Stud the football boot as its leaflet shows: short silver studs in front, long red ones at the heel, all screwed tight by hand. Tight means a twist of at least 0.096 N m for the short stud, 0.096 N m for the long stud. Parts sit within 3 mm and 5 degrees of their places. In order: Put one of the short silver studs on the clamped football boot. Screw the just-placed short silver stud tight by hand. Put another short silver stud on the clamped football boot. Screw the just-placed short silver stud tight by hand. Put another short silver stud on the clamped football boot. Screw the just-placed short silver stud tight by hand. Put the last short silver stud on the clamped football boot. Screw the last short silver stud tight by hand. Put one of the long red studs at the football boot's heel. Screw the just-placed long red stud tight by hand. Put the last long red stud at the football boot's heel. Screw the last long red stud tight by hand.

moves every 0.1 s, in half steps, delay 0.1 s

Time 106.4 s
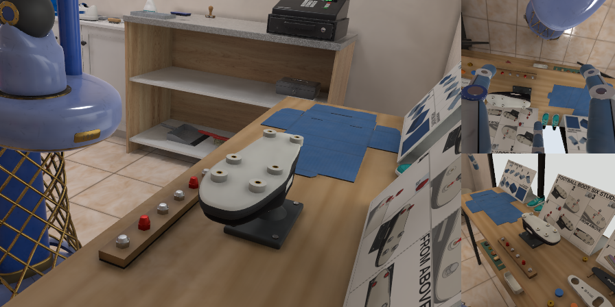C522 R468488446501600500570500571143t500418647i571541647m429541647e398438486

hold
B503497503
B509490512
B518480524
B527471535
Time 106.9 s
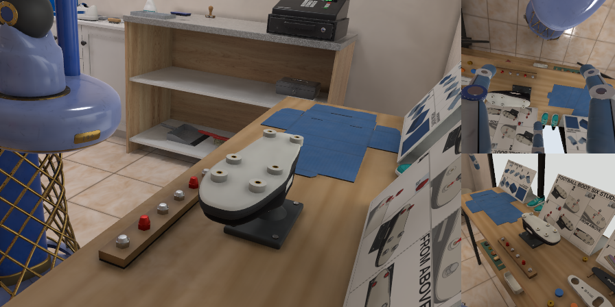C522 R469488444501600499568500573143t500418647i571541647m429541647e398438483

B534464545
B539459552
B543456555
B544455556
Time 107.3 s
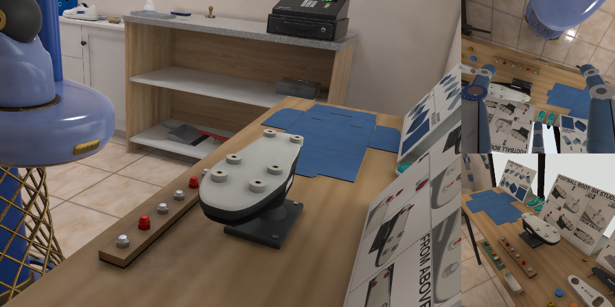C522 R476488434501600500557500582143t500418647i571541647m429541647e400438465

B542457554
B538460550
B532466542
B525474532
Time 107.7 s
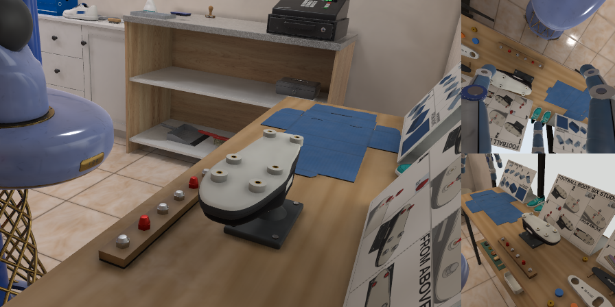C522 R486488424501600500544500590143t500418647i571541647m429541647e406438442

B515484519
B506493508
hold
hold
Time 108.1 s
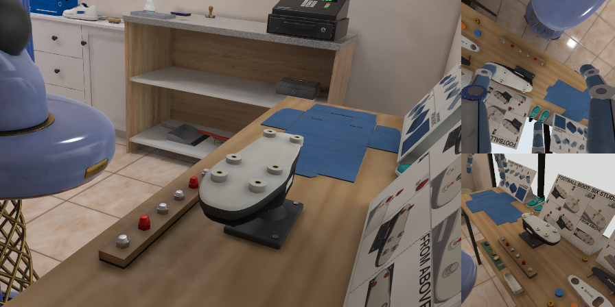C522 R489488421501600500539500592143t500418647i571541647m429541647e409438433

hold
hold
hold
hold
R497508490500496500500t500503500i497499500m503499500
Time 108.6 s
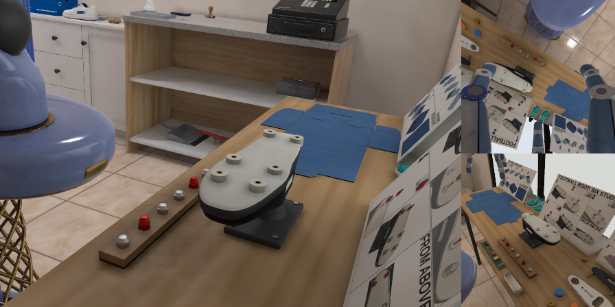C522 R489488421501600500540500592143t500418647i571541647m429541647e409438433

R494520479500492503500t500509500i493496500m507496500
R490532465500492503500t500512500i490494500m510494500
R487540454500492500500t500510500i491494500m509494500
R484544451500490500500t500507500i491495500m509495500
